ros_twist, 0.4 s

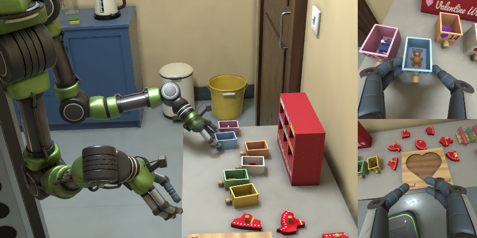R 385 -392 201, 63 -14 -76, -21 -98 0, 32, tips 0 -25 145, 12 24 146, -12 24 146. L 607 126 33, 68 -6 -73, -8 -100 0, 57, tips 0 37 145, 12 -37 147, -12 -37 147. Base. Camera 309 -1229 920, 10 86 -50, 99 -15 -6

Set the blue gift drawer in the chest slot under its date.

right_twist: {linear: {x: 0.000, y: 0.000, z: 0.000}, angular: {x: 0.00, y: 0.00, z: 0.00}}
right_gripper: {position: 0.032}
right_thumb: {thumb_x: 0.000, thumb_y: 0.000, thumb_z: 0.000}
right_index: {index_x: 0.000, index_y: 0.000, index_z: 0.000}
right_middle: {middle_x: 0.000, middle_y: 0.000, middle_z: 0.000}
left_twist: {linear: {x: 0.000, y: 0.001, z: 0.000}, angular: {x: 0.00, y: 0.00, z: 0.00}}
left_gripper: {position: 0.037}
left_thumb: {thumb_x: 0.000, thumb_y: -0.037, thumb_z: -0.008}
left_index: {index_x: 0.000, index_y: 0.028, index_z: -0.005}
left_middle: {middle_x: 0.000, middle_y: 0.028, middle_z: -0.005}
cmd_vel: {linear: {x: 0.000, y: 0.000}, angular: {z: 0.000}}
